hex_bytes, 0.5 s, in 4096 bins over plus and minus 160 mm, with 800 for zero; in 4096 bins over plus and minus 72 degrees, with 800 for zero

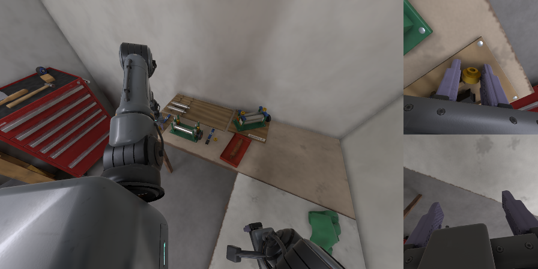R 154 512 -28, 0 100 0, 15 0 -99, 94. L -303 734 624, 0 100 -1, -94 0 -35, 33. Base. Head 82 52. Camera 754, 0 79 61, 100 0 0

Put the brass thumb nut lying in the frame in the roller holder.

8008008008008008000008028017368057F280EA74800800800800800
